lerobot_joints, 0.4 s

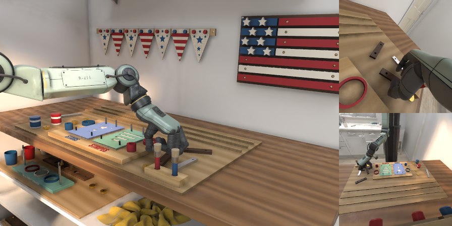R joints -4 3 87 -30 -68 57, 582 -48 26, 1 0 -100, 68 -73 0, 18, tips 22 30 128, 23 82 130, 8 52 90, -14 48 80. Torso joints 781. Base. Camera 192 -825 380, 45 86 -24, 89 -45 2
{"j1.pos": -3.9, "j2.pos": 3.5, "j3.pos": 86.6, "j4.pos": -30.3, "j5.pos": -67.5, "j6.pos": 57.2, "grip.pos": 16, "thumb_x.pos": 22.3, "thumb_y.pos": 30.2, "thumb_z.pos": 128.4, "index_x.pos": 22.9, "index_y.pos": 82.1, "index_z.pos": 130.3, "middle_x.pos": 7.8, "middle_y.pos": 52.2, "middle_z.pos": 89.8, "ring_x.pos": -13.5, "ring_y.pos": 48.4, "ring_z.pos": 79.8, "t1.pos": 781.3, "forward.pos": 0.0, "left.pos": 0.0, "turn_left.pos": 0.0}

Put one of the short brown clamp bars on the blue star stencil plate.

{"j1.pos": -4.1, "j2.pos": 3.3, "j3.pos": 84.1, "j4.pos": -30.9, "j5.pos": -65.3, "j6.pos": 58.8, "grip.pos": 15, "thumb_x.pos": 22.2, "thumb_y.pos": 30.1, "thumb_z.pos": 128.1, "index_x.pos": 22.9, "index_y.pos": 81.2, "index_z.pos": 130.3, "middle_x.pos": 7.6, "middle_y.pos": 52.2, "middle_z.pos": 90.3, "ring_x.pos": -13.3, "ring_y.pos": 48.4, "ring_z.pos": 80.3, "t1.pos": 781.3, "forward.pos": -0.1, "left.pos": 0.0, "turn_left.pos": 0.0}
